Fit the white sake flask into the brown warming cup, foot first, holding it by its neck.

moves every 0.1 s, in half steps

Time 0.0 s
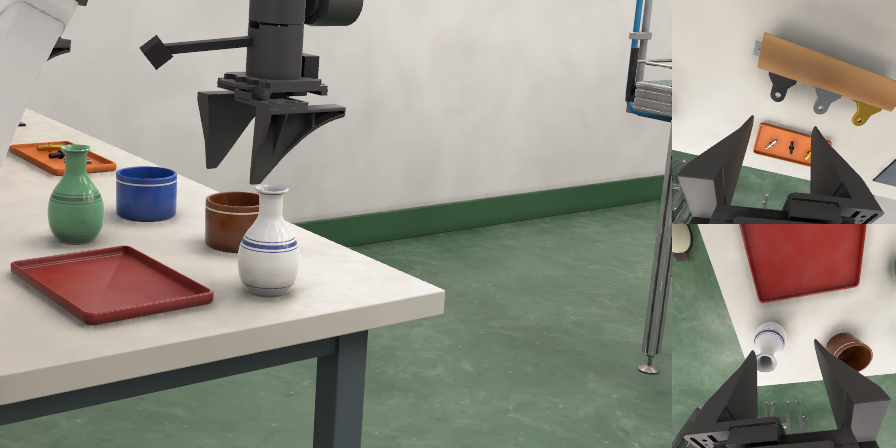C515 R477568531501600503435499576075 L382569641502600499435502576075

hold
R504498500505486498500
R513494501513464495500
R522492500521438491500
R528488501526416489500
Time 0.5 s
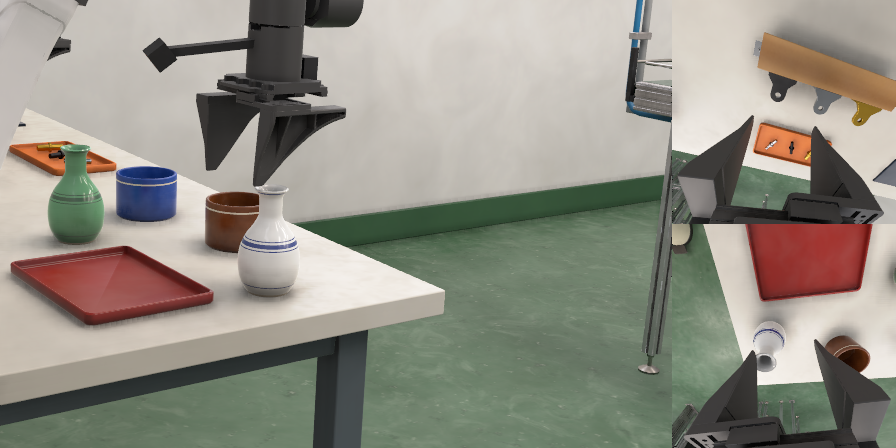C515 R477568530501600504429498570075 L382569641502600499435502576075

R533480499532404485500
R536474498535398484500
R534476497535396484500
R531480498533396483500
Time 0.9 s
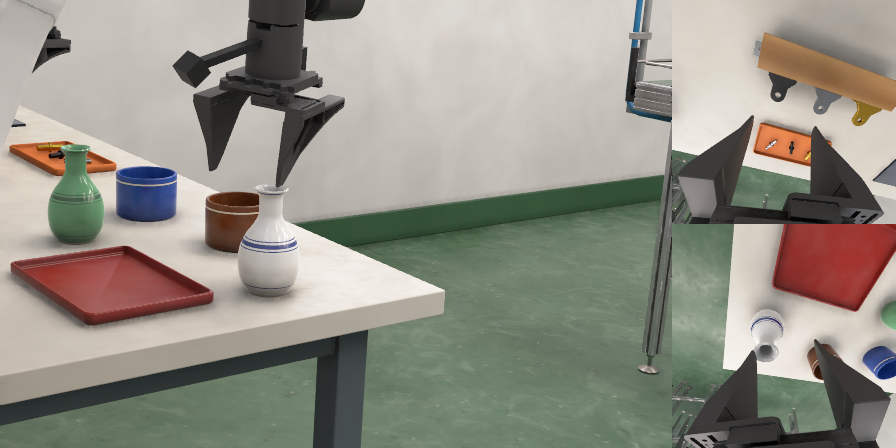C515 R481567529500599516407494536075 L382569641502600499435502576075

R523484497532396485500
R513486490530396491500
R511486489529400493500
R512488488529406493500
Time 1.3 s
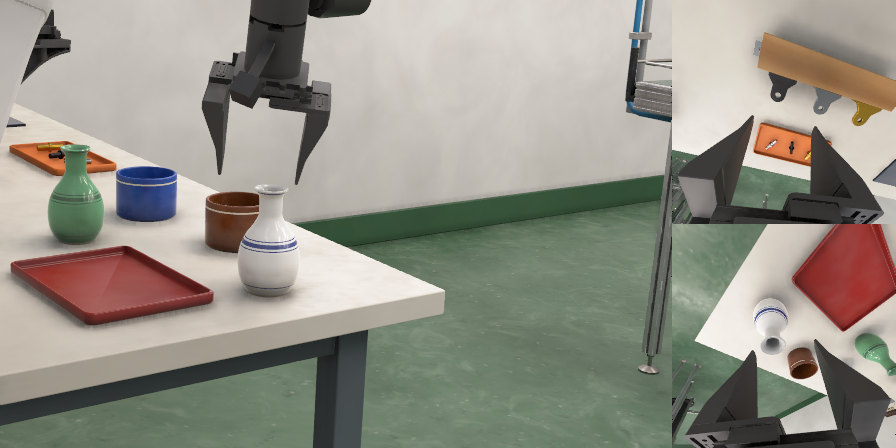C515 R484566528495596526400496492075 L382569641502600499435502576075

R511492489526418496500
R512496492520434498500
R510498496516452498500
R507498499
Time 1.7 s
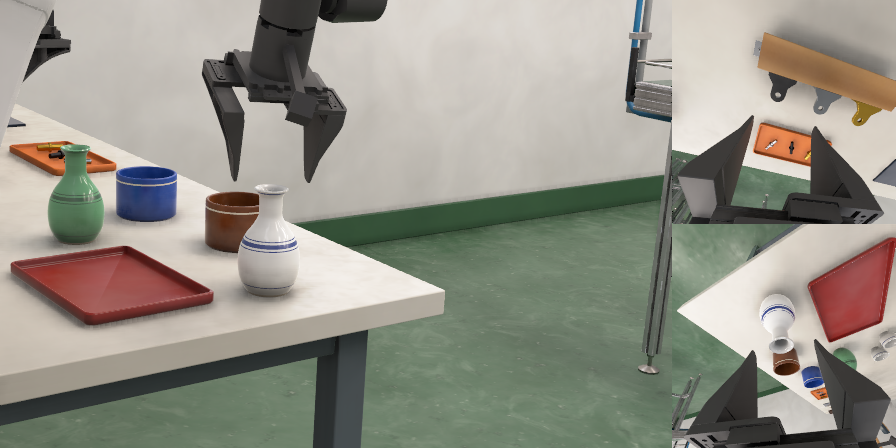C515 R487566526488594532407501462075 L382569641502600499435502576075

hold
hold
hold
hold
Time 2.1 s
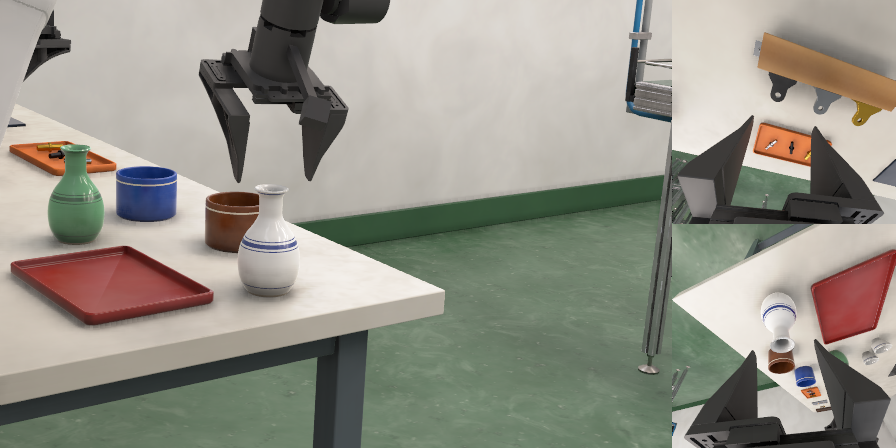C515 R488566526486593533411502455075 L382569641502600499435502576075

R506504511506496496500
R510510522509494489489
R510524528510492487500
R507538529510492487485
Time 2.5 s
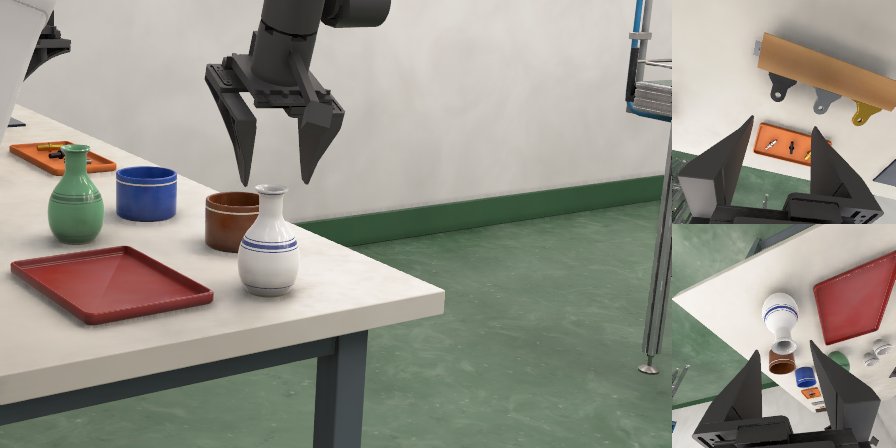C515 R488568527487593533411504455064 L382569641502600499435502576075

R502540527507496488500
R496534524506500492500
R496522520505502493500
R496510514504502495500
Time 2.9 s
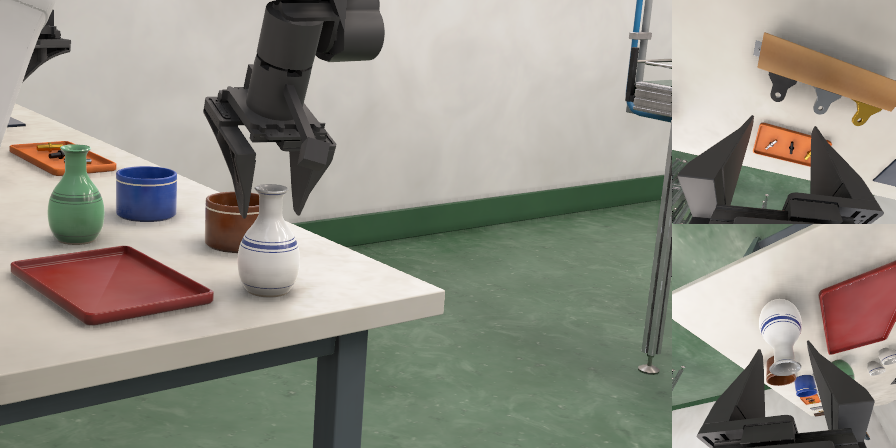C515 R487576529486593533412503453058 L382569641502600499435502576075

R500500511
R499496508502502494497
R497494507502502494497
R497494507502502496460
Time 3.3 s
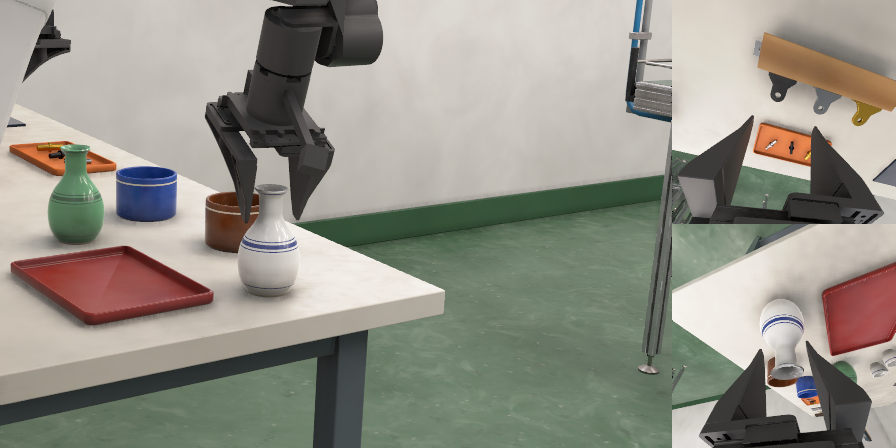C515 R487577529487593534412504453055 L382569641502600499435502576075

R498492506502502496460
R498490504502502496468
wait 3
R490464498500506500500
R483436493497512503500
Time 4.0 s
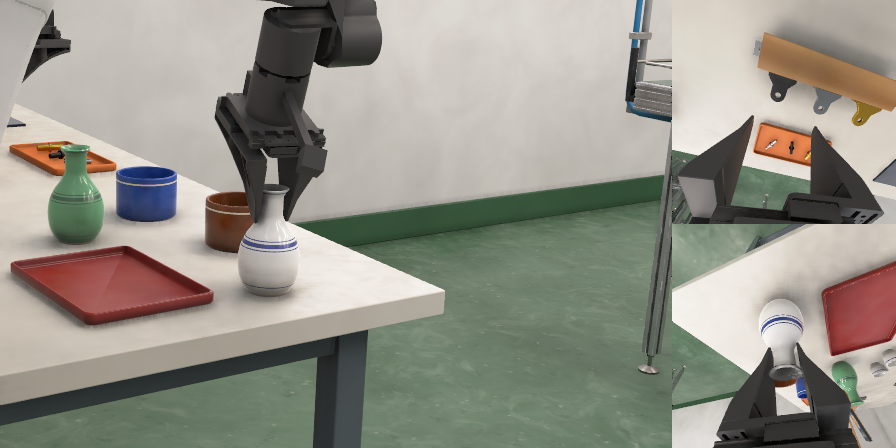C515 R486577529486593533411504454032 L382569641502600499435502576075

R480400492494522504500
R481372499495532502500
R483376525494538500500
R481404555493542501500
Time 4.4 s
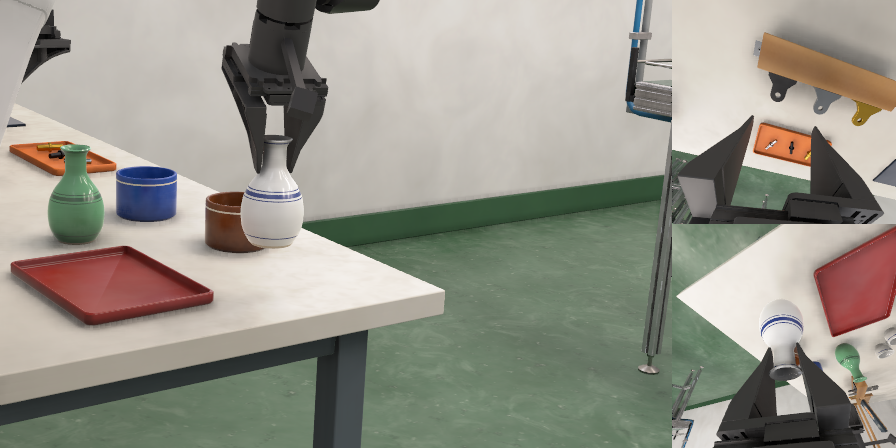C515 R487562532492593535407505464032 L382569641502600499435502576075

R479438593497542501500
R481474622499542502500
R475504633498542504500
R468512630496542505500
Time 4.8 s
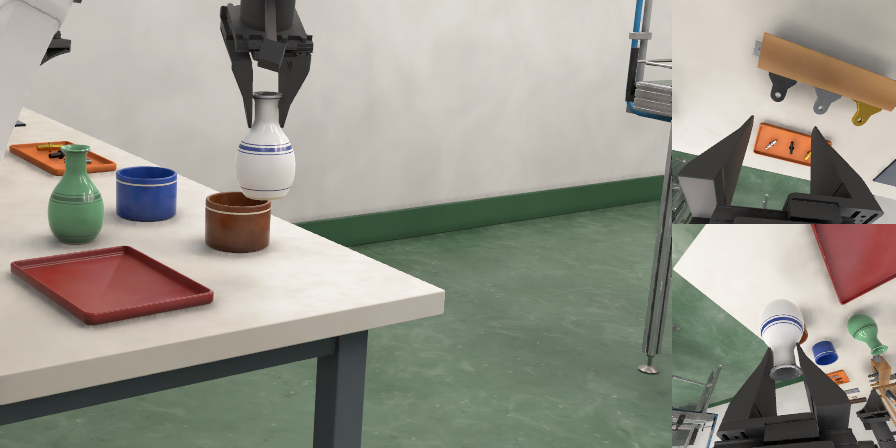C515 R483557549497593536403505477032 L382569641502600499435502576075

R463508619494540504500
R462502606493538501500
R466500588
R468504567492524503500
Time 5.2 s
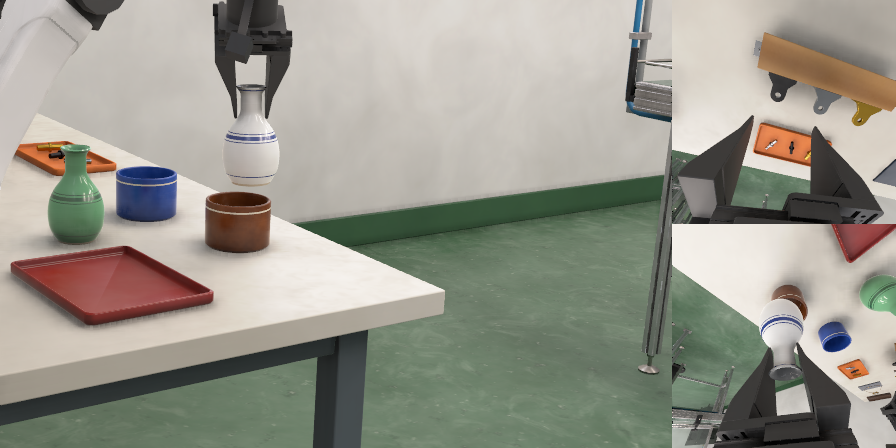C515 R477556567501593537401506489032 L382569641502600499435502576075

R478506543
R488508523492512503500
R495508507
hold
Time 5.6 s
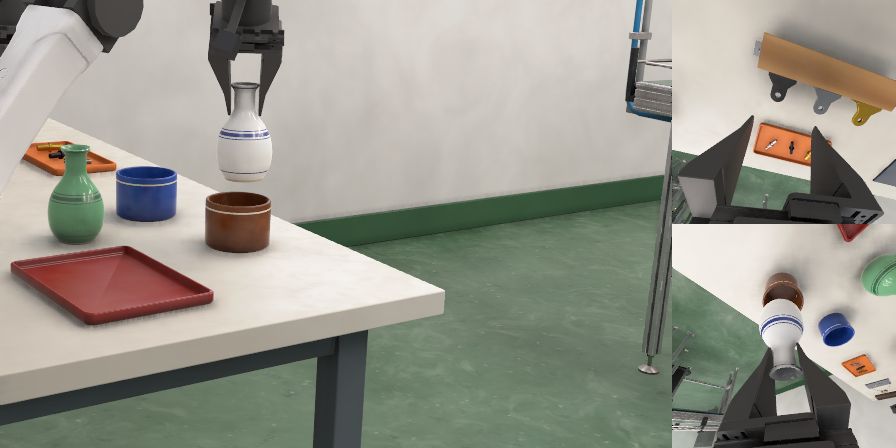C515 R476557572502593537400505493032 L382569641502600499435502576075

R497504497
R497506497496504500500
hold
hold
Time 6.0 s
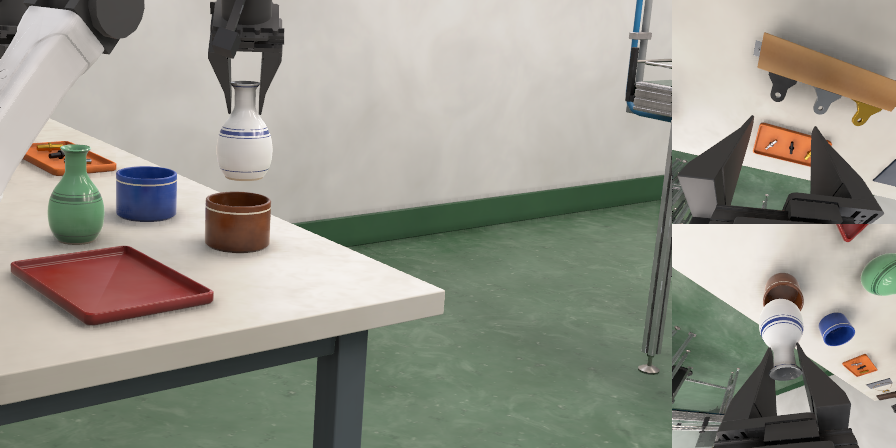C515 R476556572502593537400505494032 L382569641502600499435502576075

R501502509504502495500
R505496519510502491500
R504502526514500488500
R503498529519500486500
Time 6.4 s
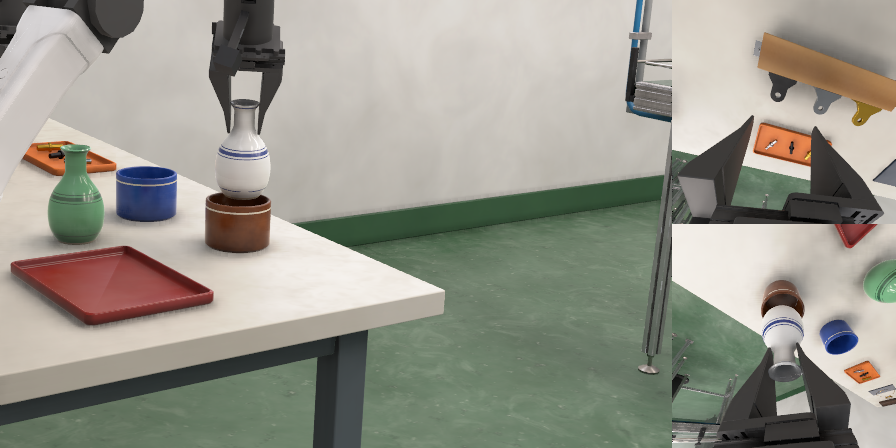C515 R476563572500594533400503493032 L382569641502600499435502576075

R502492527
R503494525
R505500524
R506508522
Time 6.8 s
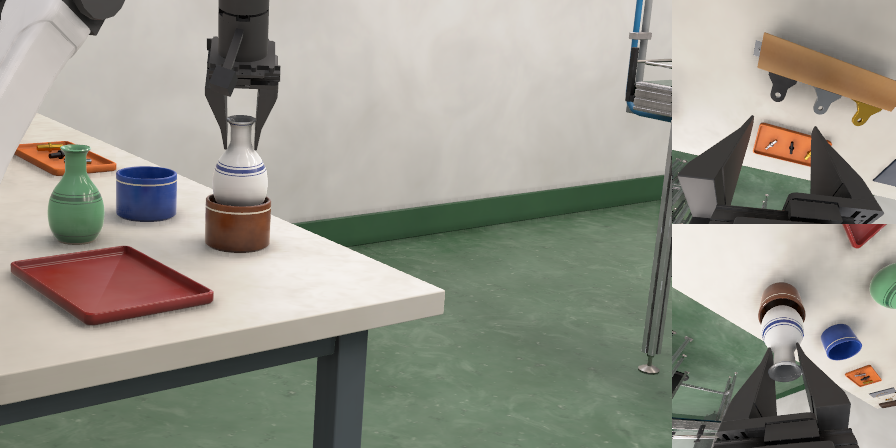C515 R475567572501594535400504493032 L382569641502600499435502576075

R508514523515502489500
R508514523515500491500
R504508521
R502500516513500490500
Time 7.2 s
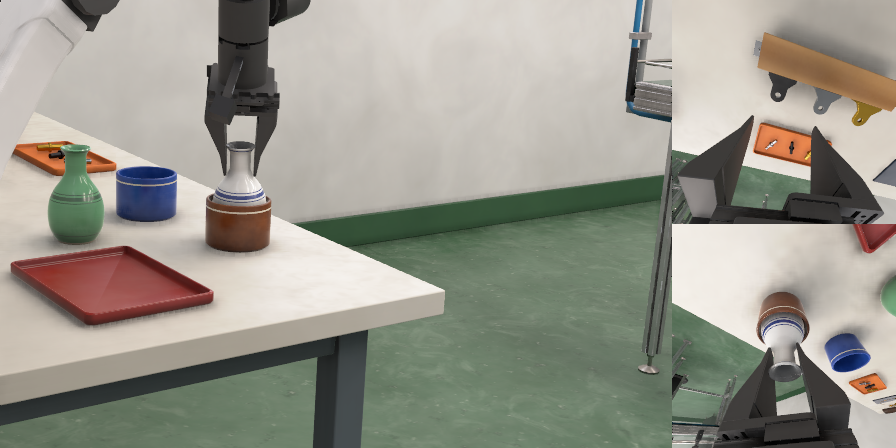C515 R475575572501594535400504493032 L382569641502600499435502576075

R500490515512500492500
R500488515
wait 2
R498494504494502498500
R496500494480504500500
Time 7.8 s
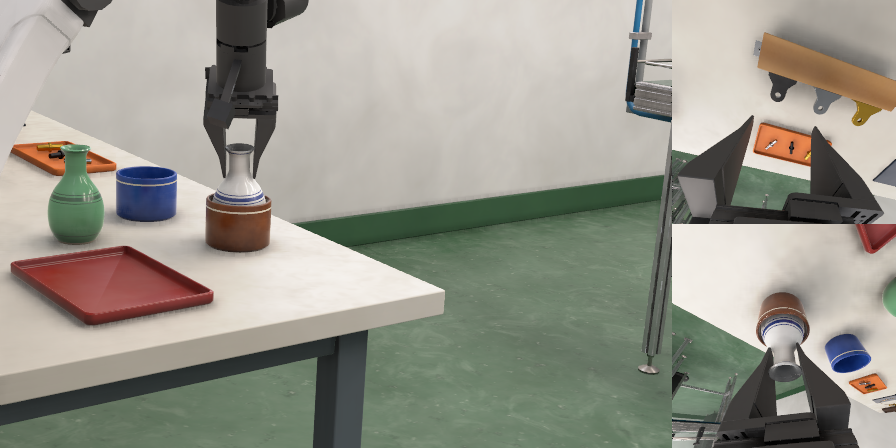C515 R474575572502593536400505493032 L382569641502600499435502576075

R496502498478504500500
R498506506
R495512502
hold
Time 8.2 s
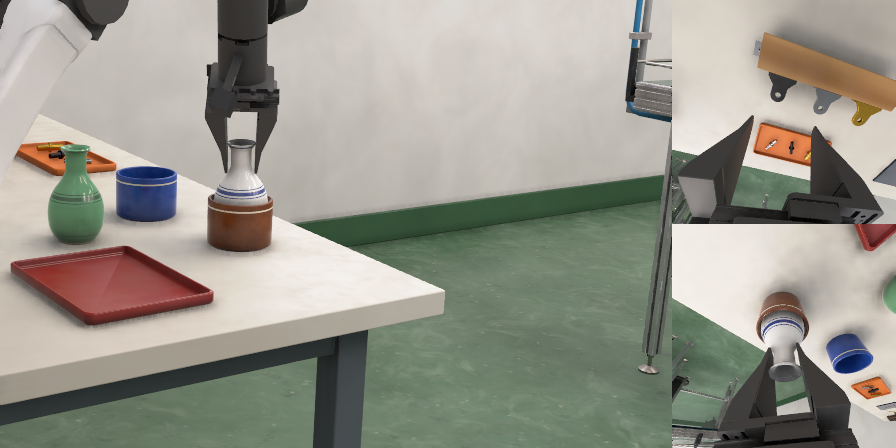C515 R475574573503595531400505493032 L382569641502600499435502576075

hold
hold
R500500500500500500500
R501500503
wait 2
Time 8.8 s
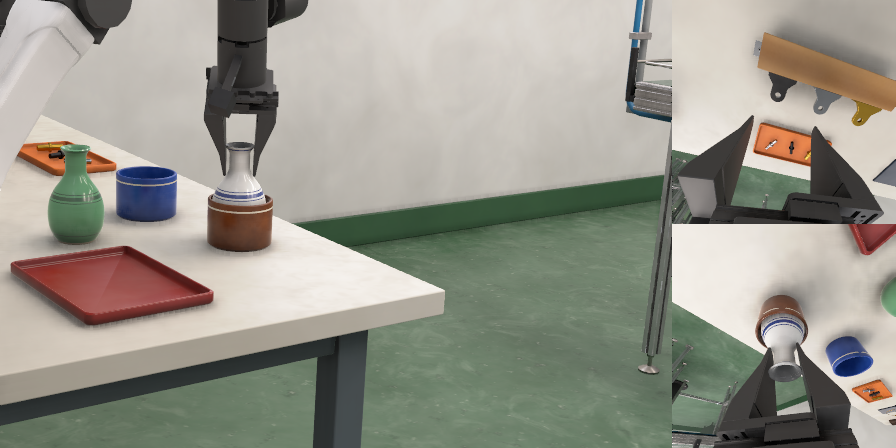C515 R475575572502596528400504493032 L382569641502600499435502576075

R501502503500500500525
hold
hold
hold
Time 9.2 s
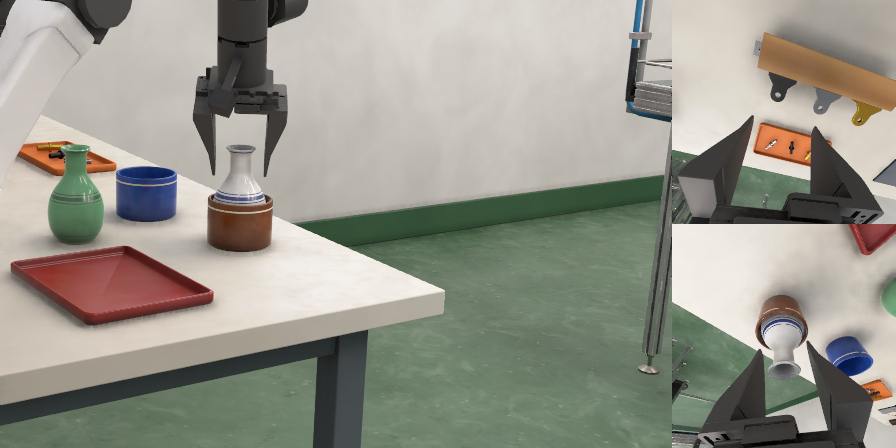C515 R475575572502596528400504493057 L382569641502600499435502576075

R499500502500500500504
R494492493493502501500
R487480484488502504510
R485442479494502500500
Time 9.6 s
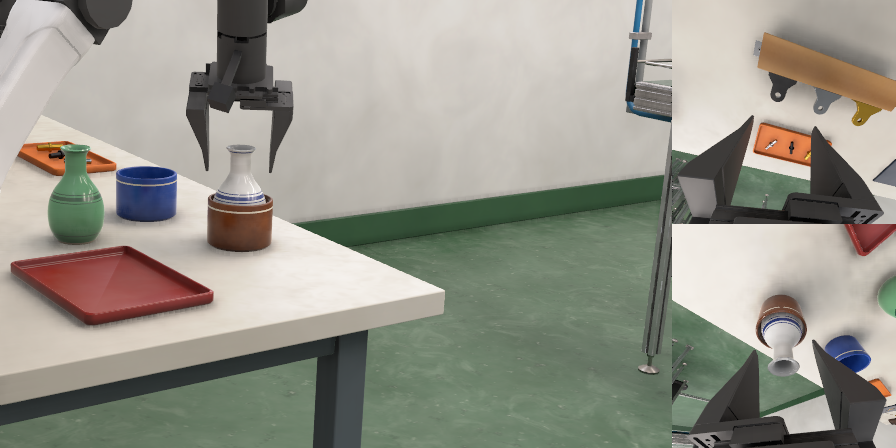C515 R474574572502596528400504493071 L382569641502600499435502576075

R484404476502502496505
R477388462505502493500
R469374450508502492500
R467372449510502491500
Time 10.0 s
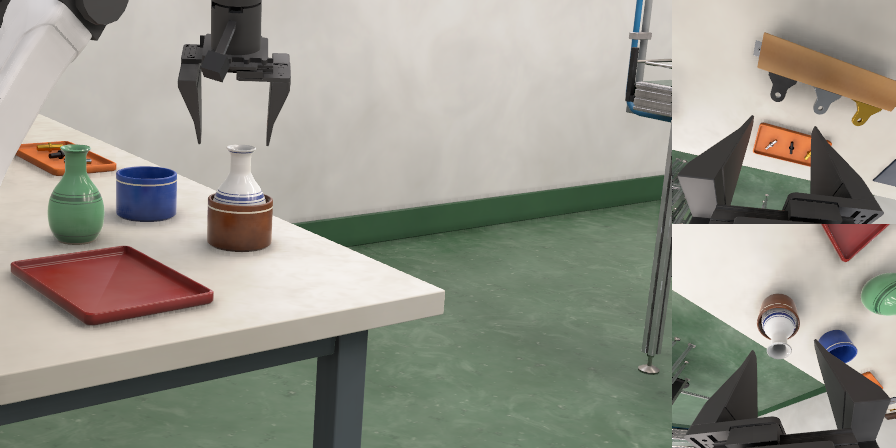C515 R473565569502596528400504493075 L382569641502600499435502576075

R472386458511502489500
R478420469508502492500
R486454481
hold
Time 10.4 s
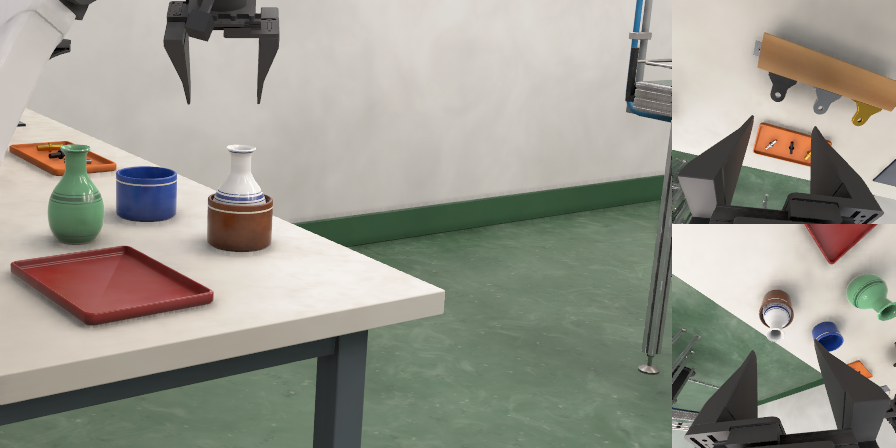C515 R470553565505594533401508493075 L382569641502600499435502576075

hold
hold
hold
hold
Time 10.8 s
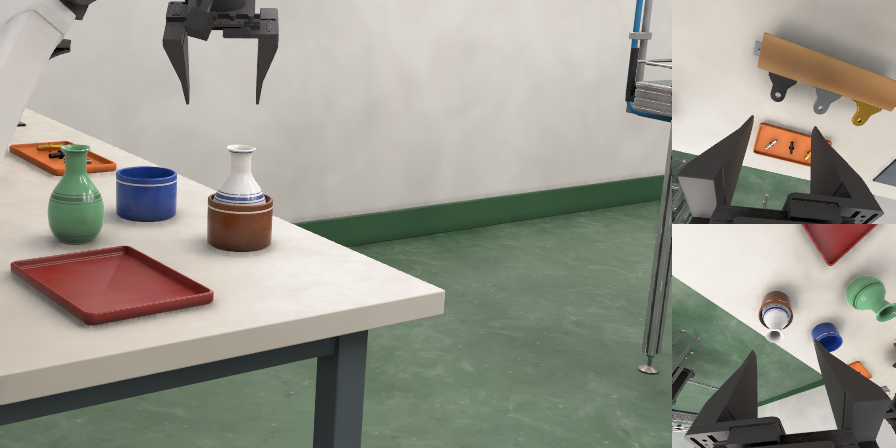C515 R470553565505594533400507493075 L382569641502600499435502576075

hold
hold
hold
hold
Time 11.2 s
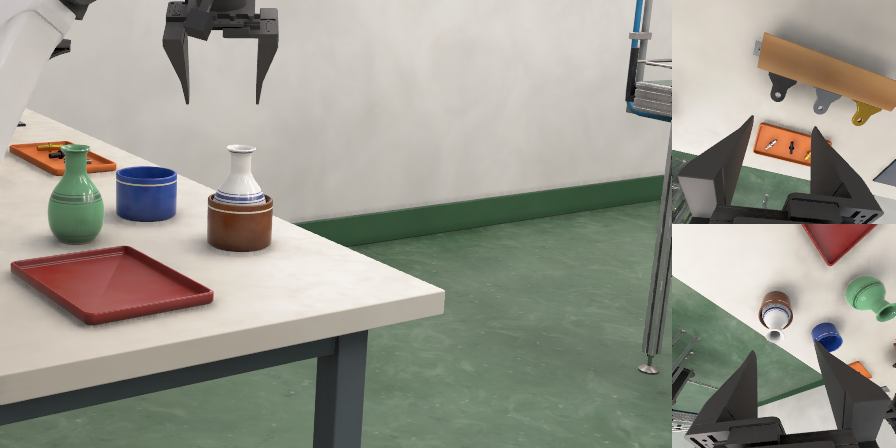C515 R470553565505594532400507493075 L382569641502600499435502576075

done
